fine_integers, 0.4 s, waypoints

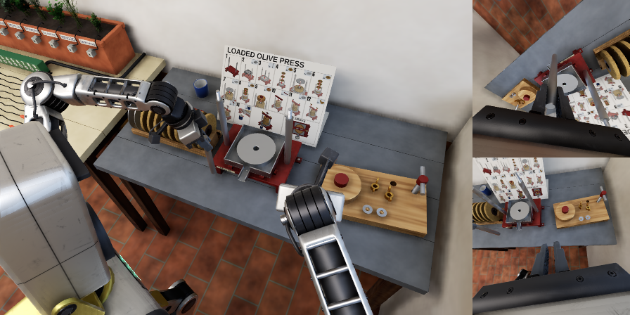R 461 -167 396, 50 29 -82, 50 -87 0, 12. L 455 167 305, 30 -17 -94, 50 87 0, 17. Base. Camera 161 -329 999, 36 46 -81, 70 -71 -9
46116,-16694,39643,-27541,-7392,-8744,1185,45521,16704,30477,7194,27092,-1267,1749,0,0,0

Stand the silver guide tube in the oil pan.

46034,-16649,39695,-27536,-7399,-8753,1186,59274,16254,26966,9180,26550,-1598,0,-38,11,4
